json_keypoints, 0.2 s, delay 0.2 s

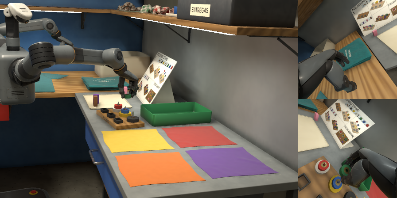R 525 -330 123, 0 1 -100, 96 28 0, 32, tips 17 22 124, 26 71 125, 6 69 125, -13 42 57. L 420 397 208, 1 0 -100, -100 -5 -1, 65, tips 17 -6 124, 27 -87 124, 6 -88 124, -13 -40 67. Base. Camera -192 -1966 549, 44 86 -24, 89 -44 5
{"right": {"points": [524.7, -330.9, 243.4, 500.0, -337.4, 123.3, 549.5, -322.8, 123.4], "thumb": [16.5, 21.9, 123.6], "index": [25.7, 71.2, 124.9], "middle": [5.6, 69.0, 124.7], "ring": [-13.5, 41.8, 56.9]}, "left": {"points": [419.2, 396.9, 328.3, 378.0, 395.1, 207.9, 462.5, 399.3, 208.7], "thumb": [17.2, -6.2, 123.5], "index": [27.2, -86.9, 124.5], "middle": [5.6, -87.6, 124.5], "ring": [-13.1, -40.3, 66.9]}, "base": [0.0, 0.0, 0.000]}

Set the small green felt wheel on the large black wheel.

{"right": {"points": [514.1, -410.5, 242.8, 497.9, -415.8, 122.6, 532.6, -403.9, 123.0], "thumb": [18.5, 38.0, 119.7], "index": [24.8, 63.5, 123.4], "middle": [5.6, 60.5, 122.4], "ring": [-13.3, 41.8, 56.8]}, "left": {"points": [419.5, 397.7, 327.7, 378.5, 395.9, 207.3, 462.5, 400.1, 208.0], "thumb": [17.1, -6.3, 123.5], "index": [27.6, -87.0, 124.5], "middle": [5.6, -87.8, 124.5], "ring": [-13.2, -39.9, 66.8]}}
